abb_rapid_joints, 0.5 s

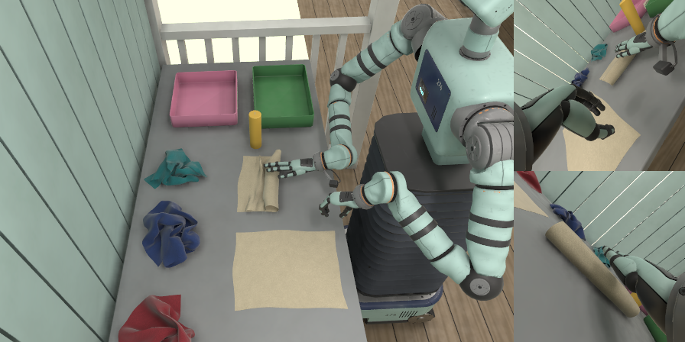R joints 42 21 -82 95 6 -104 134, 444 -28 13, 48 -5 -88, 87 -8 48, 25, tips 47 87 63, 23 120 82, 4 129 86. L joints 2 43 -29 142 41 -92 64, 330 178 108, 8 -3 -100, -96 28 -9, 29, tips 12 -19 105, 18 -60 105, 3 -60 106. Torso joints 308. Base. Camera 558 822 1067, -1 -65 -76, -100 4 -2
T_ROB_R: MoveAbsJ [41.6,21.2,-82.3,94.7,6.2,-103.9,133.6], vmax, fine, tool0;
T_ROB_R: g_MoveTo 24.7;
T_ROB_R: Set_thumb [46.6,87.3,62.7];
T_ROB_R: Set_index [22.7,120.2,81.5];
T_ROB_R: Set_middle [3.7,129.0,85.5];
T_ROB_L: MoveAbsJ [2.1,42.8,-28.9,141.8,40.8,-91.9,63.6], vmax, fine, tool0;
T_ROB_L: g_MoveTo 28.6;
T_ROB_L: Set_thumb [12.4,-18.6,104.7];
T_ROB_L: Set_index [17.5,-59.8,105.4];
T_ROB_L: Set_middle [3.4,-59.9,105.6];
Set_torso [308.0];
Set_base [0.0,0.0,0.0];

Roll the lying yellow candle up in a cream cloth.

T_ROB_R: MoveAbsJ [39.2,20.4,-83.2,94.7,4.3,-105.2,134.6], vmax, fine, tool0;
T_ROB_R: g_MoveTo 24.9;
T_ROB_R: Set_thumb [46.6,87.2,62.7];
T_ROB_R: Set_middle [3.5,128.8,85.6];
T_ROB_L: MoveAbsJ [2.1,42.8,-28.9,141.7,40.8,-91.9,63.6], vmax, fine, tool0;
T_ROB_L: g_MoveTo 28.5;
T_ROB_L: Set_thumb [12.5,-19.0,104.2];
T_ROB_L: Set_index [17.5,-59.8,105.3];
T_ROB_L: Set_middle [3.3,-60.0,105.7];
